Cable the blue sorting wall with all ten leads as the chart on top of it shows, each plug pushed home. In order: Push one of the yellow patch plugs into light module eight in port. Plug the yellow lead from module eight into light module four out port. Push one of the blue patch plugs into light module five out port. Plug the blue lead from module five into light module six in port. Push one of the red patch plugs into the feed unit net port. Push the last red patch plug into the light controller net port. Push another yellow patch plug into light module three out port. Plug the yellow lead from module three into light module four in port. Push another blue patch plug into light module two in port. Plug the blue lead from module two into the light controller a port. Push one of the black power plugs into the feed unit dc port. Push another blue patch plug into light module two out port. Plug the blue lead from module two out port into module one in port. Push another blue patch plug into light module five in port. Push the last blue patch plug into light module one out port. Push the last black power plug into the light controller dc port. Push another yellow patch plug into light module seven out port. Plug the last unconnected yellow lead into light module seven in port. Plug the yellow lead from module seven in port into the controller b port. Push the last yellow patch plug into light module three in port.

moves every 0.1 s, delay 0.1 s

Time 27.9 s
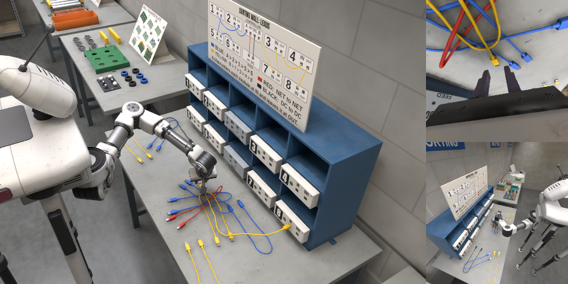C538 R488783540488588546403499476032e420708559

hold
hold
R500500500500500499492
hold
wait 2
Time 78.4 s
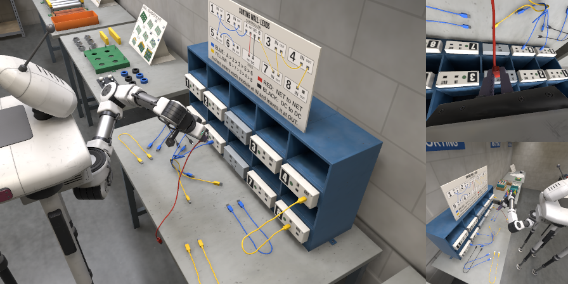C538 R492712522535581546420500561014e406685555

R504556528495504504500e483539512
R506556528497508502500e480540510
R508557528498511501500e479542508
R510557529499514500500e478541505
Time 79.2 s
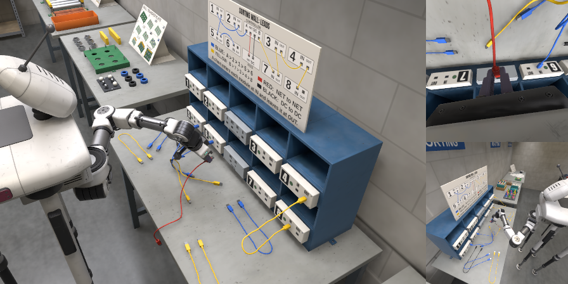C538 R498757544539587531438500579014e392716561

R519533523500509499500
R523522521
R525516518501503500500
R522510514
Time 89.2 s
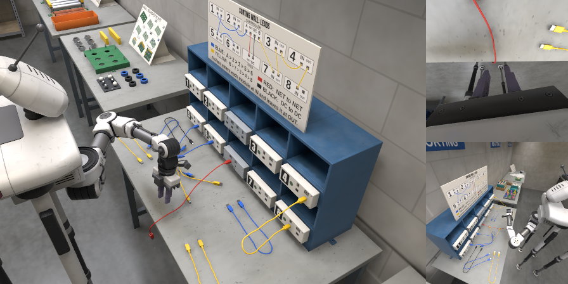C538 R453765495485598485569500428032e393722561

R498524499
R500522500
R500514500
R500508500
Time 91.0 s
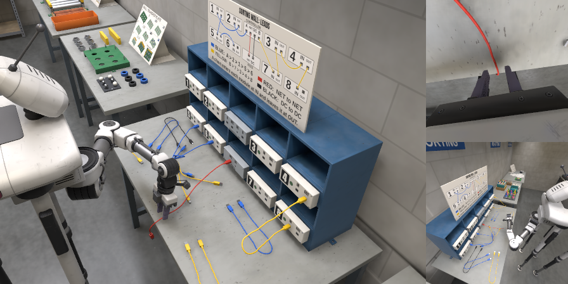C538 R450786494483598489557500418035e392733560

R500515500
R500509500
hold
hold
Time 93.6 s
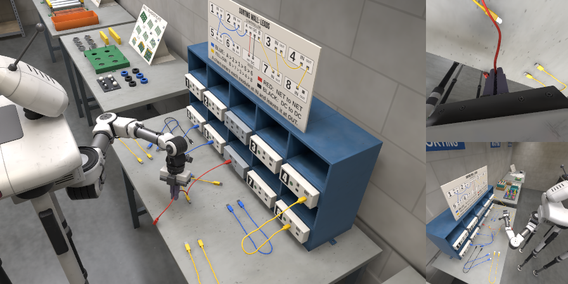C538 R464769501493598481595500469003e392723561

R511527507500485500500e497512499
R510528506501486500500
R509528505501487500500
R509528505500488500500
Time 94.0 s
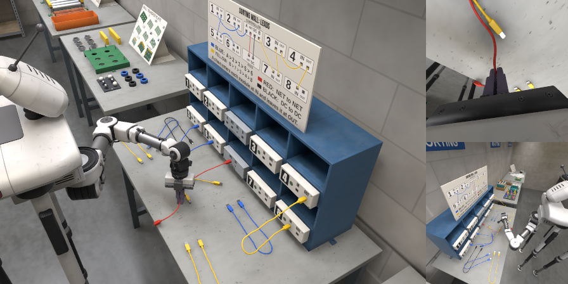C538 R469780504498598480600501491003e392728561

R508526504500489499500
R507521504500491499529
R504512502500495500500
R502504501500498500500
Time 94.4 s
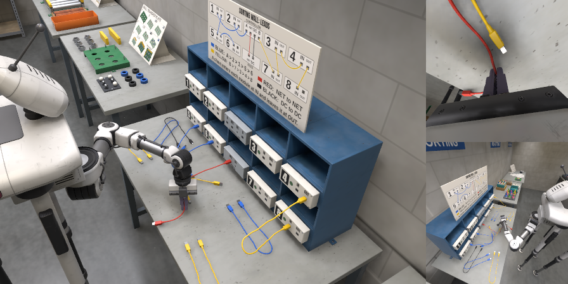C538 R472790506501598479600500506003e391734560

R500500500
hold
hold
R500499500
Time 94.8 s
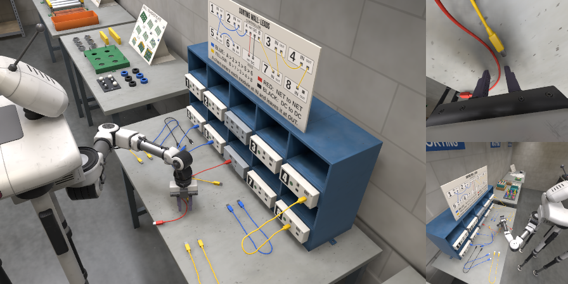C538 R472791506502598479600500508032e391735560

R500493500
R500485500
R500478500e503486502
R500473500
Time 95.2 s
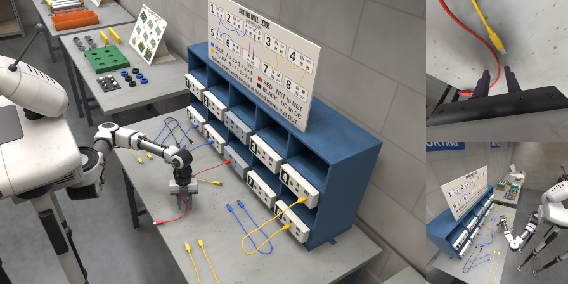C538 R472788506502598480600500508032e391734560

R500470500
R500470500
R500477499
R500485500
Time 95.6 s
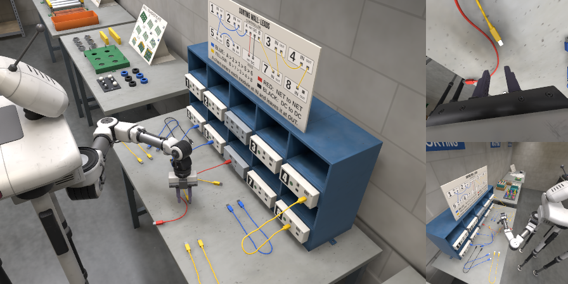C538 R472777506502598480600500508032e392728561

R500492500
R501496500
R500498500
hold
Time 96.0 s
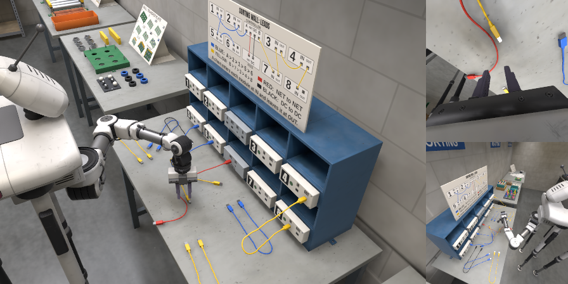C538 R472773506502598480600500508032e393726561

hold
hold
R497500498499506500500
R494500495498512500500
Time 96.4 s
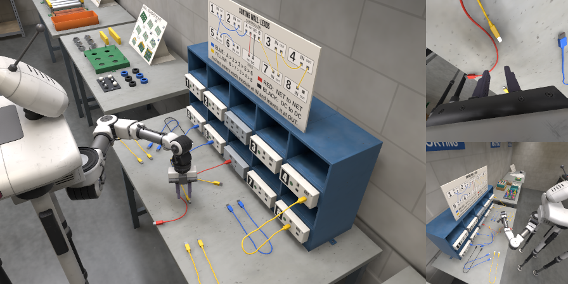C538 R472772506502598480600500508032e393726561

R490500492496520500500e499502500
R488501490495526500500
R485501488494531501500
R483501487494534502500
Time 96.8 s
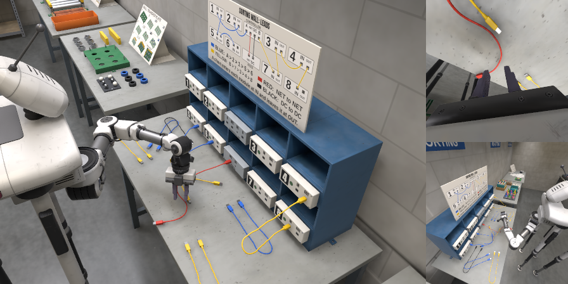C538 R468772502494597475598500478032e392727561

R482500486494535503500
R482501486494536504500e518503499
R483501486495536505500e521489501
R483502486495536505500e525477500
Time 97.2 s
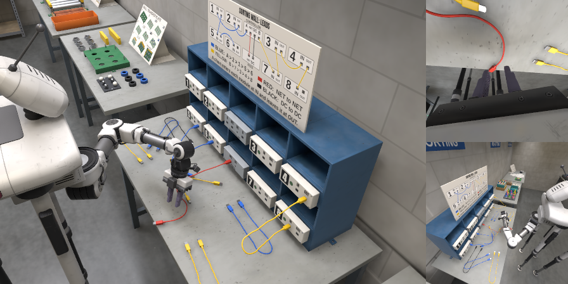C538 R461773497477594474575500434032e398730561

R482504486496535505500e528470498
R482507487497534505500e528479497
R483513488498530505500
R485519490498524505500e523490496
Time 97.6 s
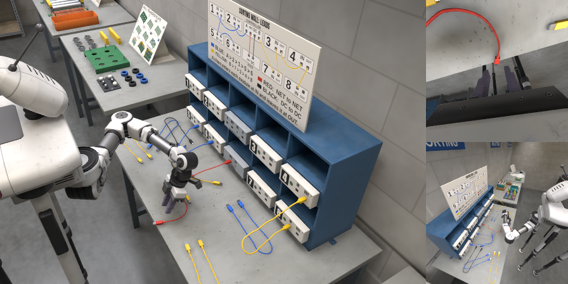C538 R454775492459590485536500407032e408721560

R489520493499514503500e515488498
R493517497
R497511499
R499505500500500500500
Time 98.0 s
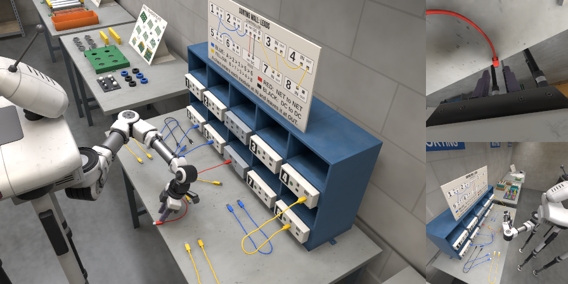C538 R450782489454588491519500402032e415719559

R500502500
hold
hold
hold
R496506499500505500500
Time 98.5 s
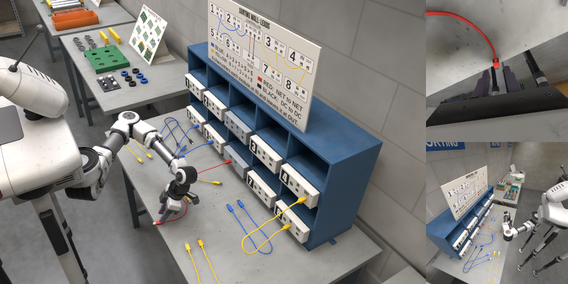C538 R450783489454588491519500402032e414720559

R493513499500509499500
R493516499500509499500
R496515500500506500500
R498514500500503500500
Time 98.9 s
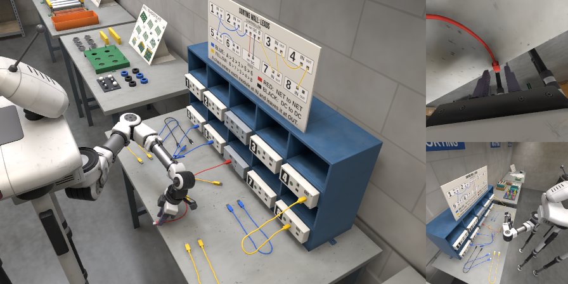C538 R447788489454588496509500400032e415722559

R499512500
R500507500
R500503500
hold
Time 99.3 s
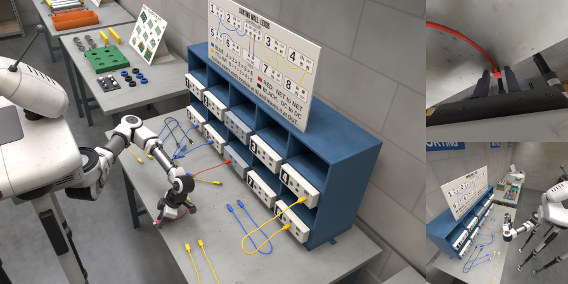C538 R447792489454588497507500400032e416724558

R500501500500500500468
hold
hold
hold
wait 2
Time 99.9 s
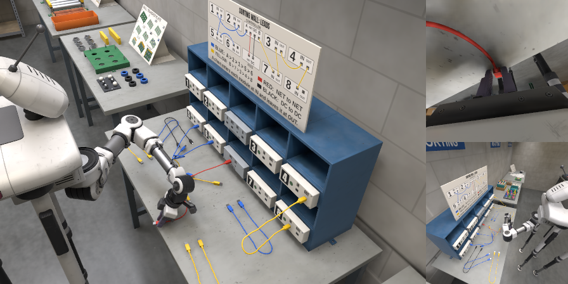C538 R447792489454588497508501400015e416724558

hold
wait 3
R500490499e499492501
R501479500499499500500e498485501
R504468505499493500500
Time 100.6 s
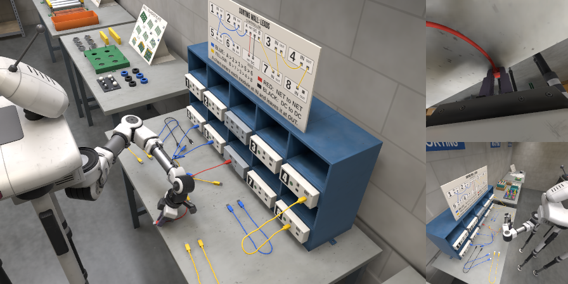C538 R447791489453588497507500400014e416724558

R507465509500485501500
R512469515500475502500
R515476519499468502500
R517481522499465502500e466491505
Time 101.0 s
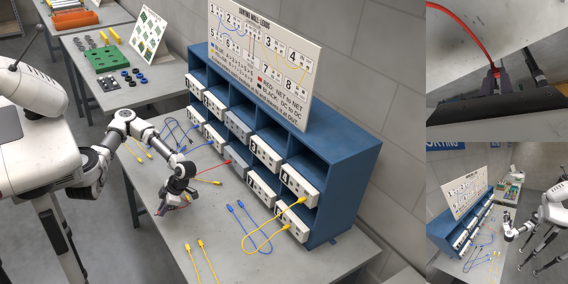C538 R450778492454588488526500403014e410717560

R518482523499464502500e468489503
R518482522499464502500e469491502
R518482522499464501500e468494501
R517481522499465501500e469492500
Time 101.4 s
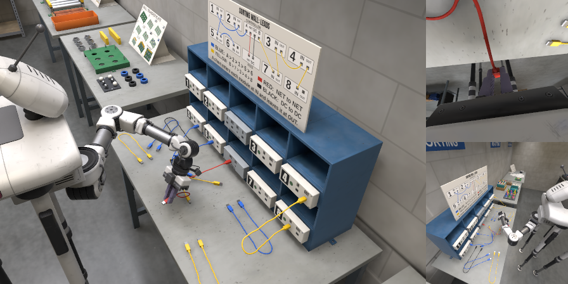C538 R457770501464587466569500428014e397714561

R517481522498465501500e472491498
R518481521498465501500e472492498
R518482522498464500500e471493497
R517482522498464500500e473489495
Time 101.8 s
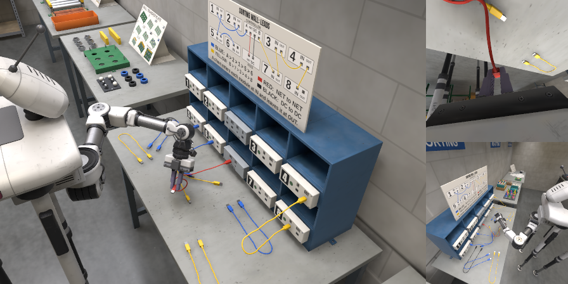C538 R464763510484586451595500469014e385711561

R517482522498464500500
R518481521498465500500
R518480521498465500500e477484493
R517482521498465499500e478481492
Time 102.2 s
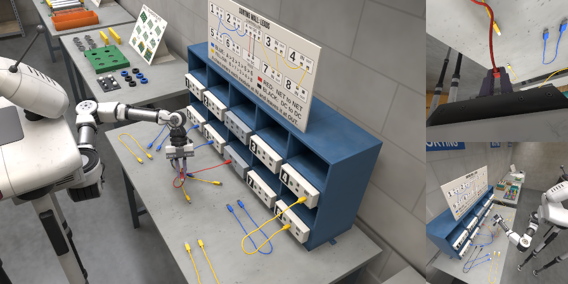C538 R471755518510584447598500519014e375707559

R517481522499464499500e479479491
R517482522499464499500e482478490
R517482521499464499500e485472488
R518481521499465499500e489470488
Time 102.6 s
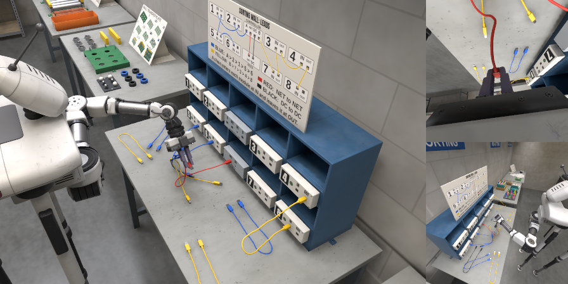C538 R478748527536583457577500564014e367698555

R517481521498465498500e492477490
R518481522498464498500e496489495
R517482522499464498500e501495498
R518481521499464499500e507496501
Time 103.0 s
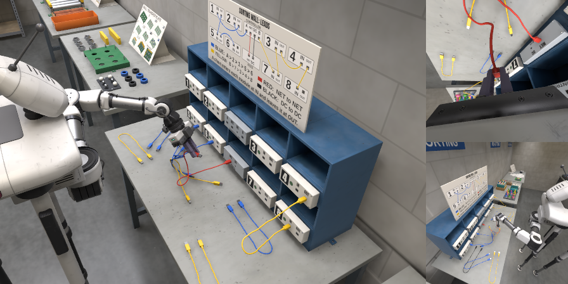C538 R485740536554582479537500593014e363689551

R517481521499464499500e513496503
R517481521500464499500e520499506
R518483521500465498500e526501508
R522485521500469498500e532499508
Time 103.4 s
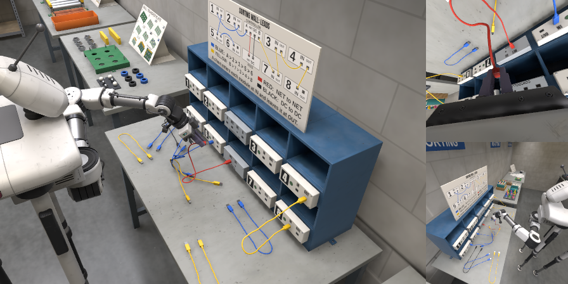C538 R492733544559581507488500599014e368688553

R525487522500475499500e537500508
R527492521500483500500e537500506
R527496519500490500500e532500504
R523498515e524499502
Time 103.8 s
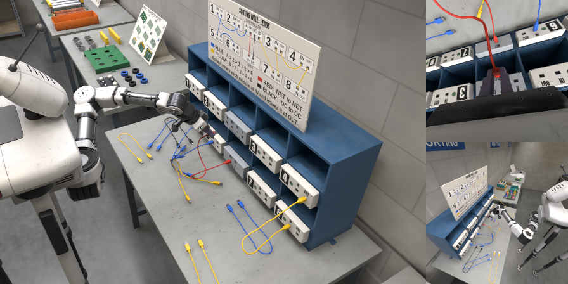C538 R502727553554580527454500589014e382688556

R517499510500498499500e516499501
R510500505e509501501
R505500502e504502501
Re502500500
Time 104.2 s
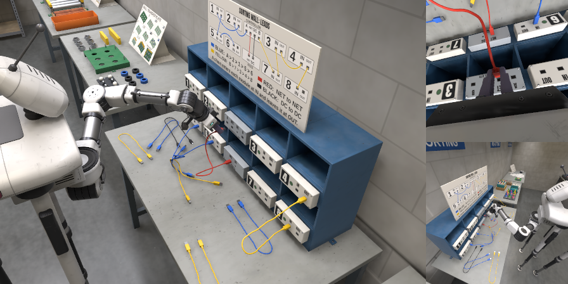C538 R509727557553579530450501587014e389688556

hold
R500500500
hold
hold
R507502503500500501500
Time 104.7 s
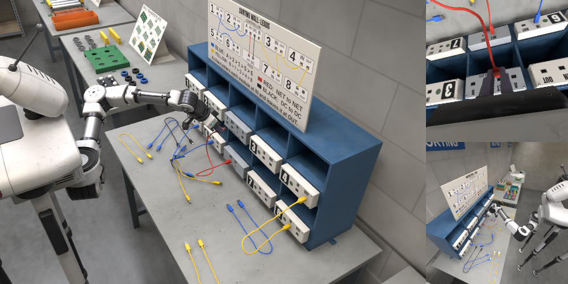C538 R510727558553579530450501587014e390688556

R513503506500501502500
R514503506
R509501504
R506500503
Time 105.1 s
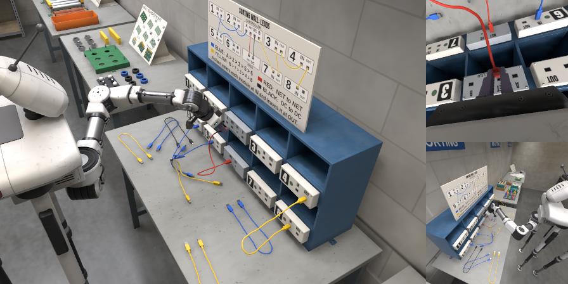C538 R514728559552580529451500587014e394689557

R505499503
R506500503
R506500503
R506500504
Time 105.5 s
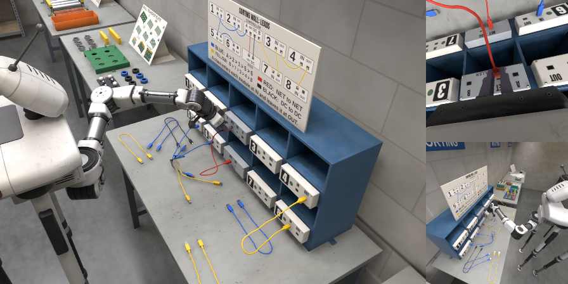C538 R516728561552580529451500587014e396690557

R507500504
R509501505501500499500
R510502506e507499499
R511502506
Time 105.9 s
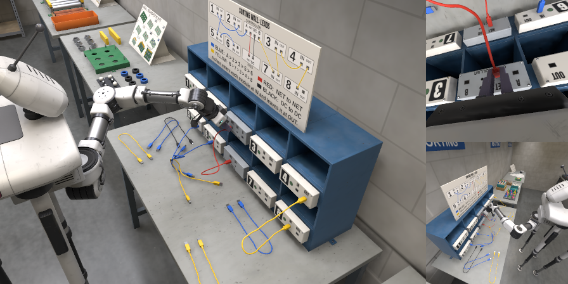C538 R518728562552580529451499587014e399690557

R512502507501500498500
R510503506
R511503507
R511503507501500498500
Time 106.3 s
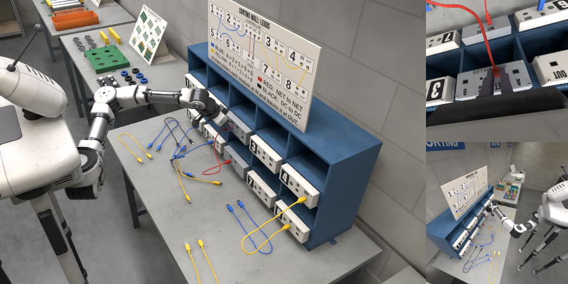C538 R519728562552580530451499587014e400690557

R510503506
R507502504
R503502502501500498500
R500501501500500499500
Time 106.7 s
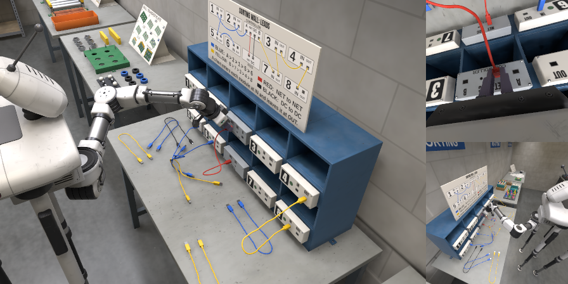C538 R519728562552580530451499587014e400690557

R498501499
R498501499500500500500
hold
hold
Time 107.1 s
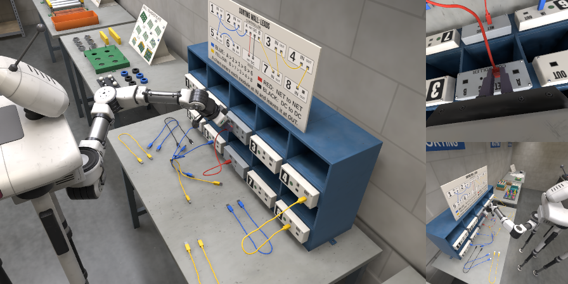C538 R519728562552580530451499587014e399690557

R500500500500500500500
hold
hold
hold
R499500500500500500514
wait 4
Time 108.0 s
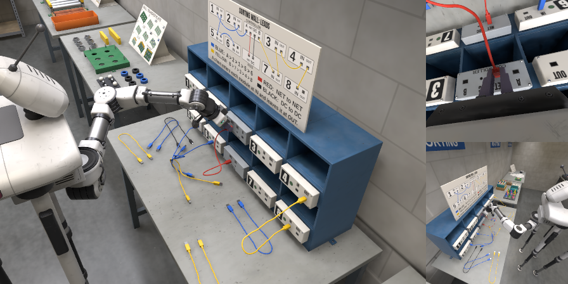C538 R519728562552580530451499587020e399690557

hold
R497497498500500500504
R490491494500500501500
R479486488
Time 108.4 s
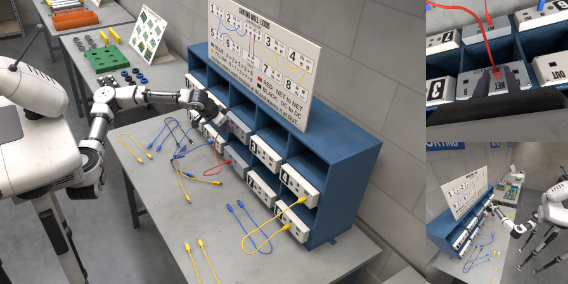C538 R518727562552580530451499587032e398690557

R467486482500501501500e471490497
R460490476499505500500e460495497
R458492473500515499500e452508499
R461494472500526499500e452523501
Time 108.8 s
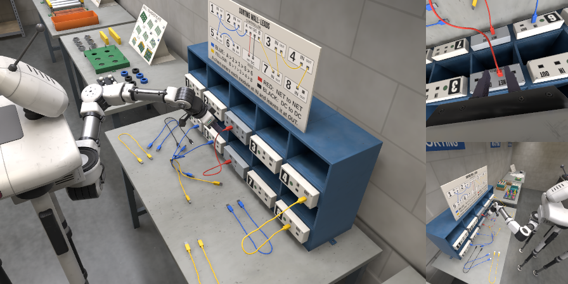C538 R505722554553580528455499589032e388687556

R468497475500534498500e459536503
R475503477500537498500e470543504
R479513478500538498500e479550505
R479521478499538498500e486554504
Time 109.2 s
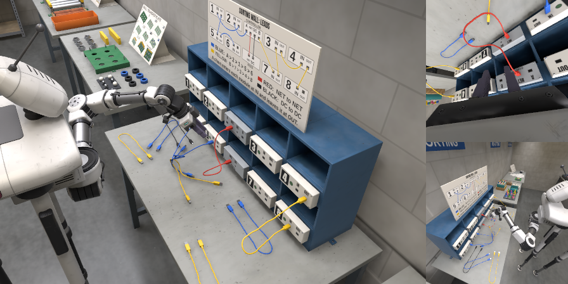C538 R493722544562579502499499600032e371699556

R478528478499538498500e490555502
R478535478499538498500e497554500
R479544479499537499500e499552498
R480553480499535499500e503549496
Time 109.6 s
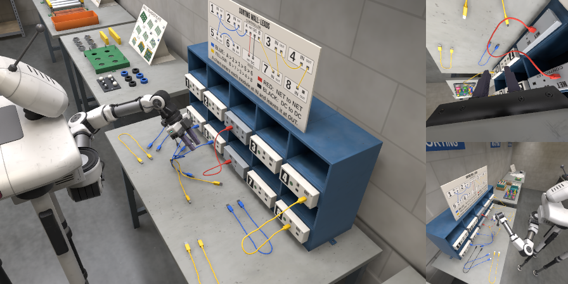C538 R484734535556577468549500587032e367720557

R482560483499531499500e502546493
R484564485499527499500e502544491
R486565487500523500500e502539490
R488562487500520500500e504533491
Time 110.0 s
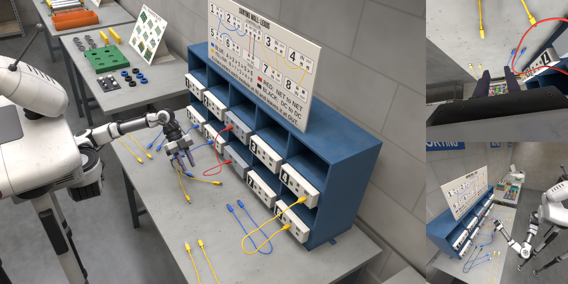C538 R477758528539575447580500559032e367740555

R492555489500516500500e503527492
R496545491500510500500e503521493
R499532493500505500500e502515494
R500519495e500508496
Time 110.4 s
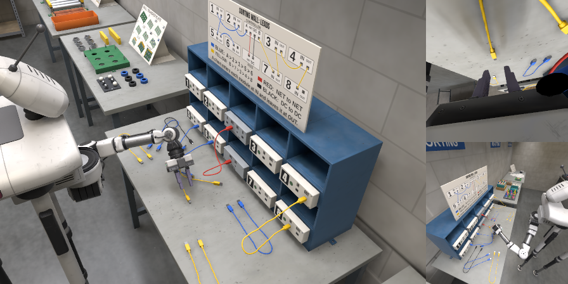C538 R474779524528575440590500543032e369752551

R500509498
R500504499501500500500
hold
hold
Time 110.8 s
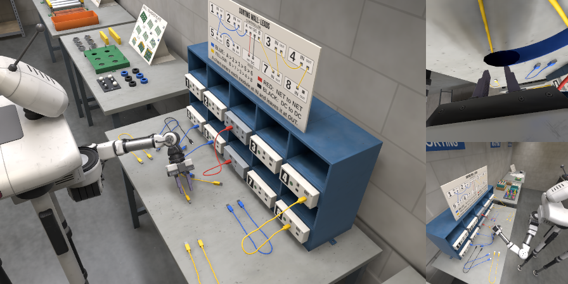C538 R474783523528575440591500542032e368754550

hold
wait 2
R501500501
hold
hold
